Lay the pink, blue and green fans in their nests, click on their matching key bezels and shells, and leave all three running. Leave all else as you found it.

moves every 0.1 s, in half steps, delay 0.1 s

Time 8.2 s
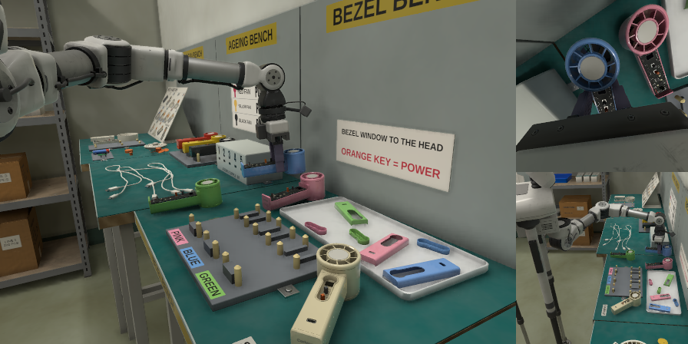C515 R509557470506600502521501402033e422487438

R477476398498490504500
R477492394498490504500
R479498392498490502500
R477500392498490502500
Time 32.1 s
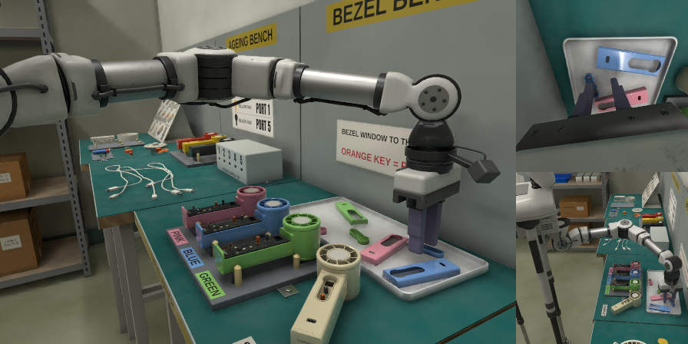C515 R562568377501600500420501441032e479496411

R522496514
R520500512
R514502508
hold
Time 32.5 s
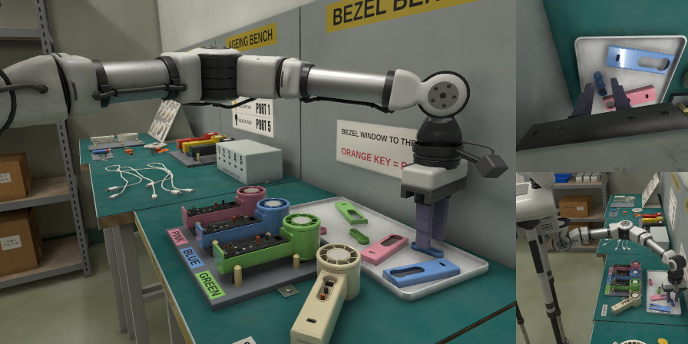C515 R566567379501600500420501441032e481496409

hold
hold
R500502502
R502506502
R502516502502498500500
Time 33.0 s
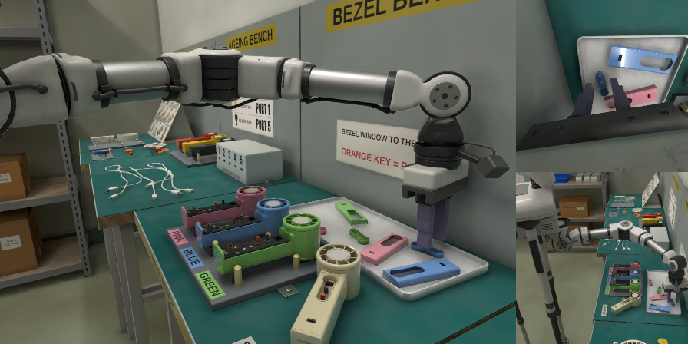C515 R567568380501600500420501441032e481496408

R502522502
R502518500
R502512500
hold
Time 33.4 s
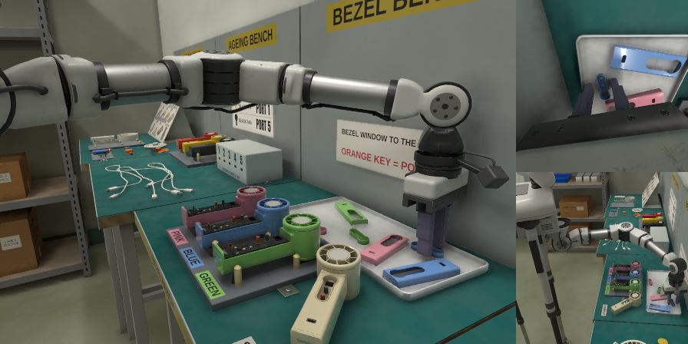C515 R567571380501600501420501440032e481498408

hold
hold
R500500500500500500476
hold
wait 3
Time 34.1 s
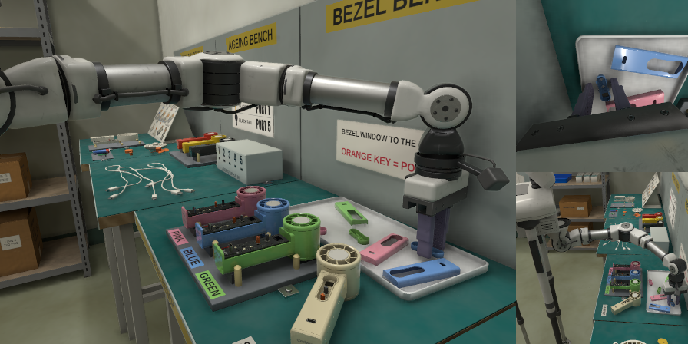C515 R567572380501600501420501440028e482498407

hold
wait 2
R500492500
R498480500
R490456502500506500500
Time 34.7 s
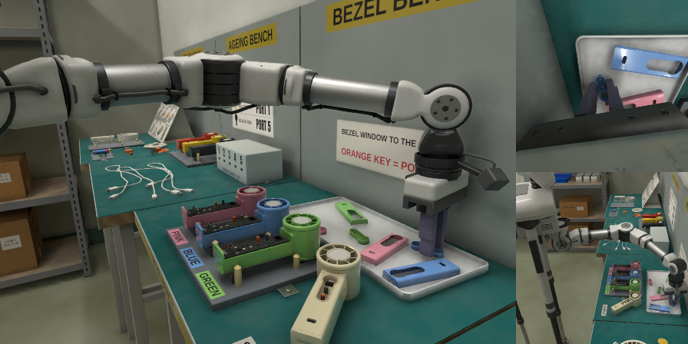C515 R567571380501600501420501440019e482498407

R480436502500512500500
R458422504500526500500
R434420509500542502500
R412432513500556502500
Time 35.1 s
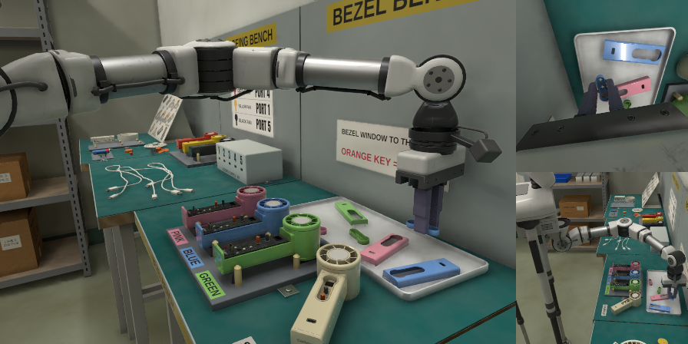C515 R563560380501600501415502447019e478492411

R400448513500564502500
R396472513500568502500
R394490513500568502500
R394502513500568502500
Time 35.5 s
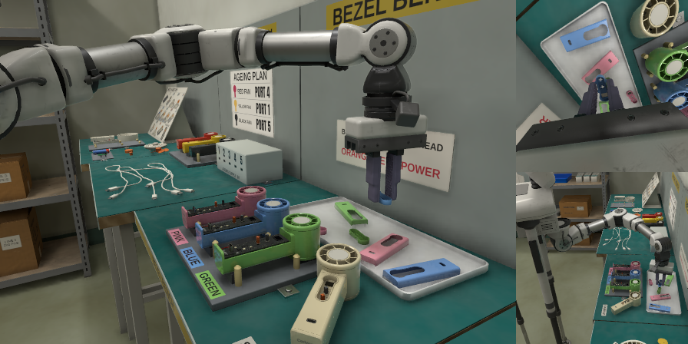C515 R544549383501600501401501487019e463485422

R394504513500568502500
R394502513500568502500
R394502513500568502500
R394502513500568502500
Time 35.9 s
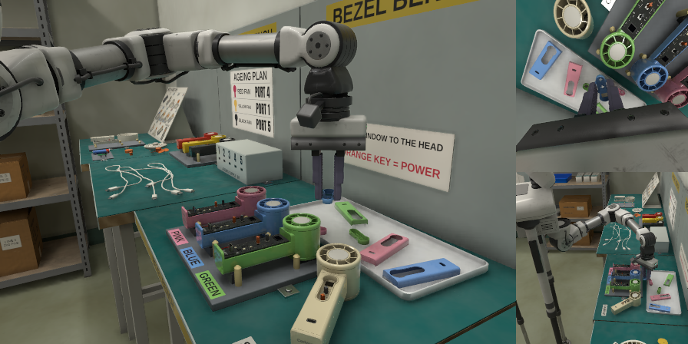C515 R523549385501600501406501533019e445485432

R394504513500568502500
R396504513500568502500
R402506513500564502500
R420514509500552502500
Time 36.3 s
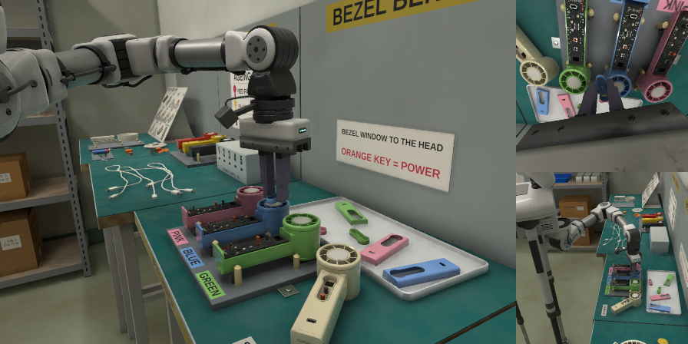C515 R502549388501600500431500572019e426486437

R442520507500538502500
R466522504500522500500
R484516502500510500500
R496510500
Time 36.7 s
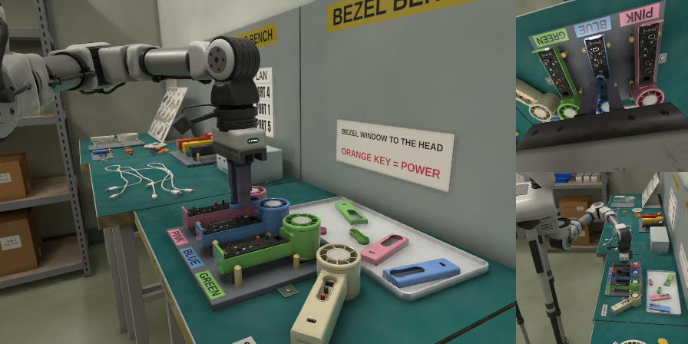C515 R490552389501600500455500589019e413489438

hold
hold
hold
R502506500
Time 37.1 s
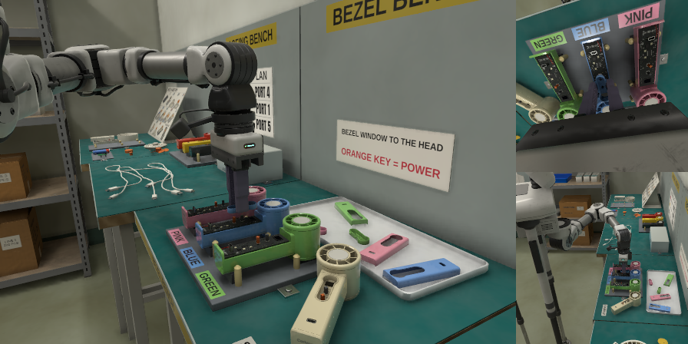C515 R489553389501600500456500590019e413490439

R502514500498500502500
R502516500
R502512500
hold
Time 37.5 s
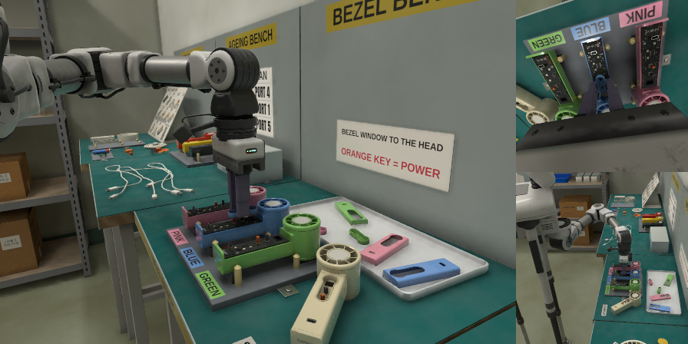C515 R489555389500600499456500590019e414491439

hold
hold
R498502498
R500502498
hold
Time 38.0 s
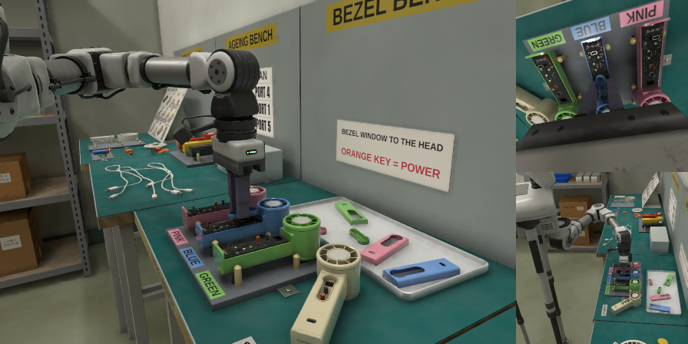C515 R489556389500600499456500590019e414491439

R502500502
hold
hold
R498500500
hold
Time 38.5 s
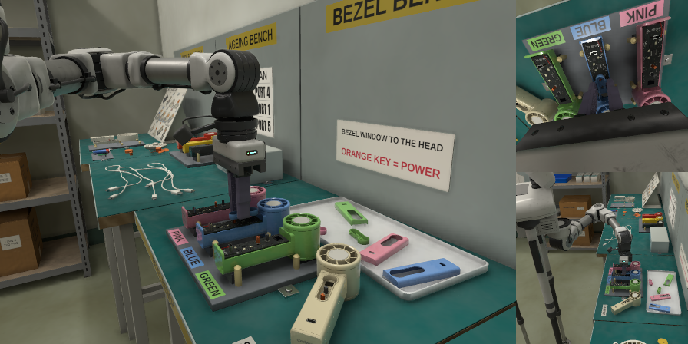C515 R490556389500600499456500590019e414491439

R500502500
hold
hold
hold
R500504500
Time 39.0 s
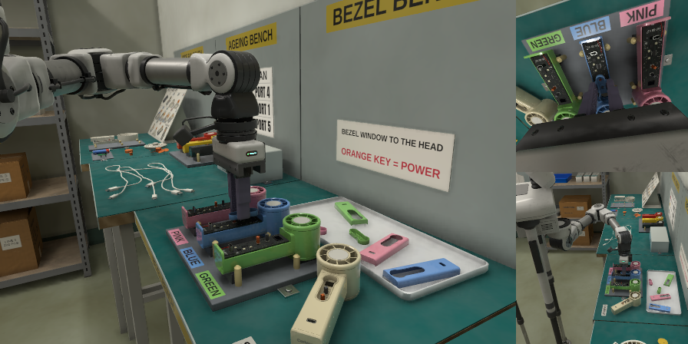C515 R489556389500600499456500590019e414492439

R500510500
R500514500
R500514500
R500512500
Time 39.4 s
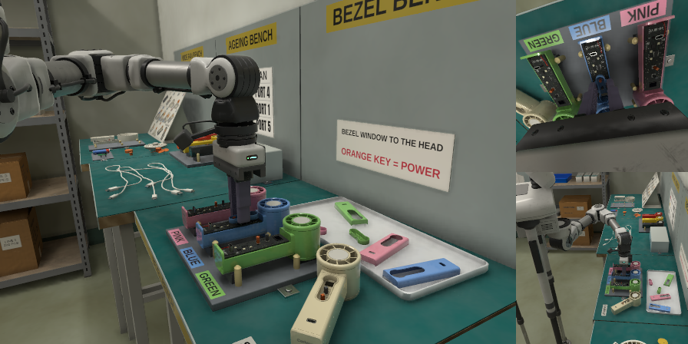C515 R489558389500600499456500590019e414492439

R500516500
R500514500
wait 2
R500508500
R500502500
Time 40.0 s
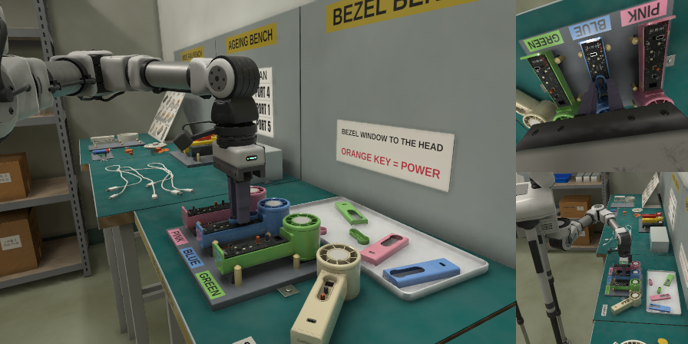C515 R489558389500600499456501590019e414493439

R500496500
R500492500
hold
R500494500
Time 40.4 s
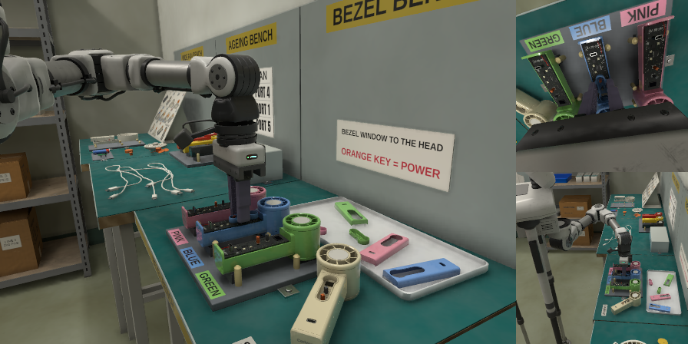C515 R489557389500600499456500590019e414492439

hold
R500498500
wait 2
R500504500
R500508500500500500513
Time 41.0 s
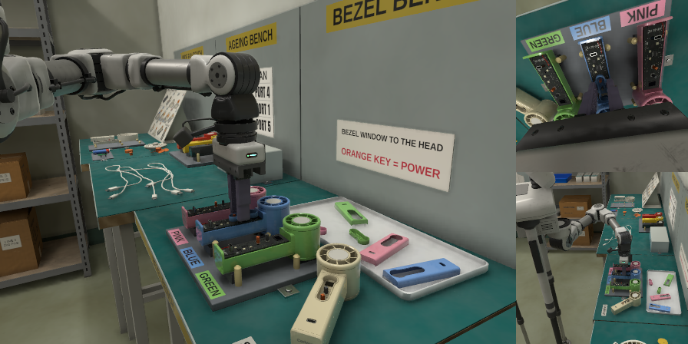C515 R489557389500600499456500590019e414492439

hold
R500504500
hold
hold
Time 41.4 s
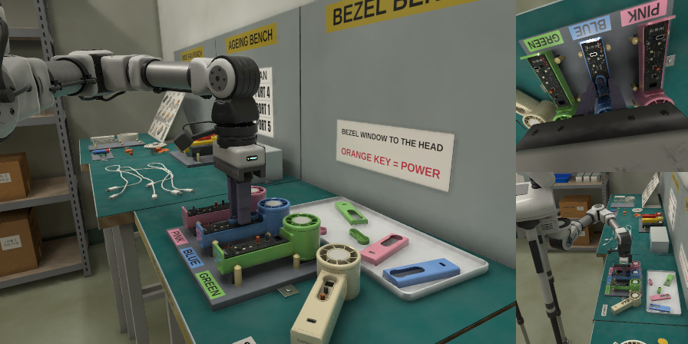C515 R489558389500600499456500590031e414492439

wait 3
R500490500
R502480500
R508468502500494500500
R522464502500484500500
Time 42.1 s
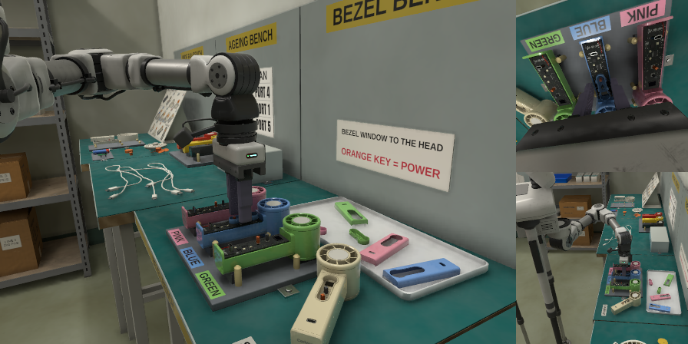C515 R490556389500600499456500590032e414491439

R546474505500466500500
R572488509500448500500
R592498513500432500500
R602498515500424498500
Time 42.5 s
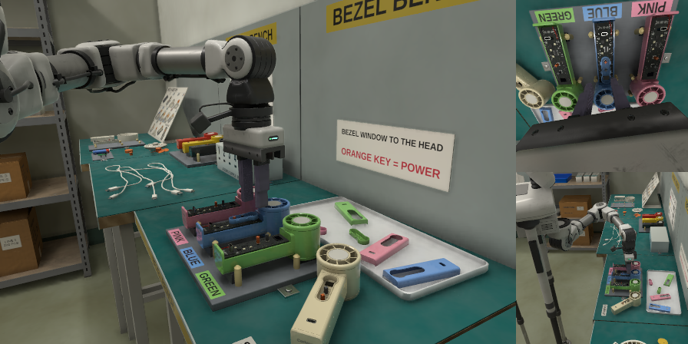C515 R498551390500600499437500578032e421488438

R606498515502420498500e586498483
R608502517502420498500
R608518515500420500500
R606534515500422498500
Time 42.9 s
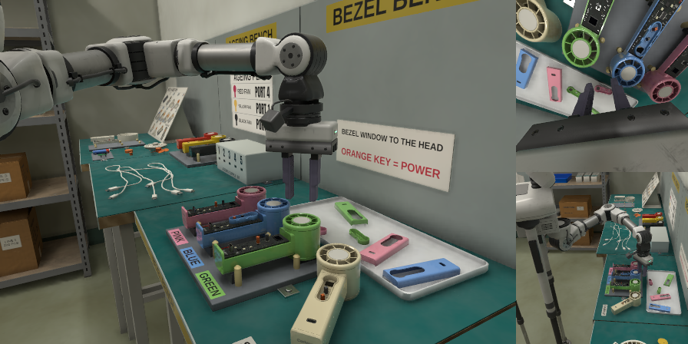C515 R519551394500600500406500534032e439487434

R594552513500430498500
R578558513500442498500
R552548509500462500500
R528528506502480500500
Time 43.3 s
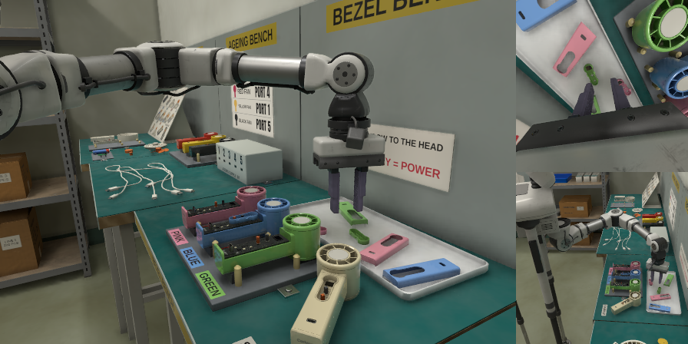C515 R538560396500600500401500486032e454492429

R510512502502492498500
hold
hold
hold
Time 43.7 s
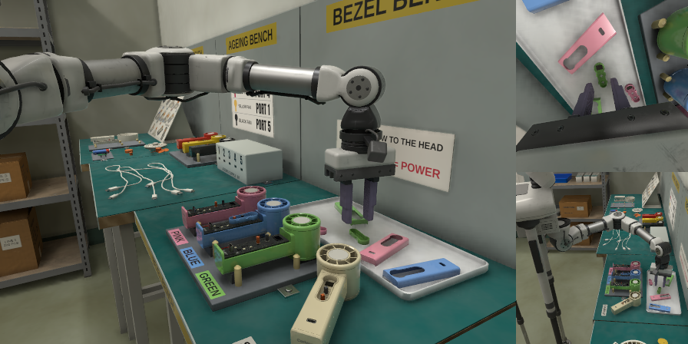C515 R541564397500600501403500476032e457494427

R500506500
R500514500
R500526500
R500534500498498500500
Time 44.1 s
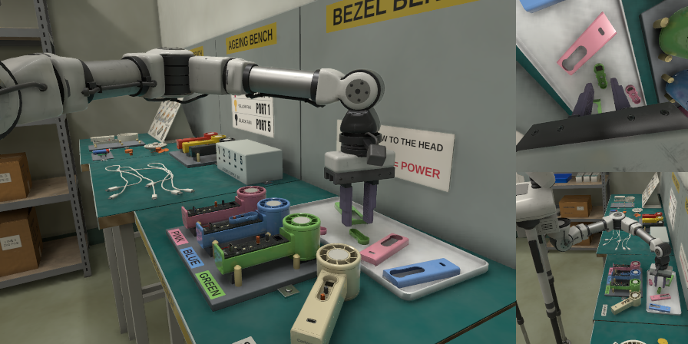C515 R541566397500600501403500477032e457494427

R500532500
R500522500500500500500
R502510500
hold
